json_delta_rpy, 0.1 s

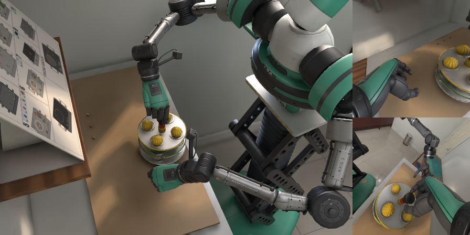R 395 -135 192, 0 -1 -100, 12 99 -1, 23, tips 15 20 125, 14 73 126, 7 43 69, -10 41 61, -22 40 55. L 469 29 112, -13 -40 -91, -95 31 0, 28, tips 15 -17 124, 15 -76 125, 6 -44 74, -10 -40 66, -21 -39 59. Base. Camera 718 609 1152, -29 -57 -77, -89 45 0

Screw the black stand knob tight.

{"right": {"position": {"x": 0.0, "y": -0.4, "z": 0.0}, "rotation": {"roll": 0.1, "pitch": -0.3, "yaw": 11.7}, "middle": {"middle_x": 0.0, "middle_y": -0.2, "middle_z": 2.1}, "ring": {"ring_x": 0.1, "ring_y": -0.5, "ring_z": 2.3}, "little": {"little_x": 0.4, "little_y": 0.1, "little_z": 1.0}}, "left": {"grip": 0.28}}
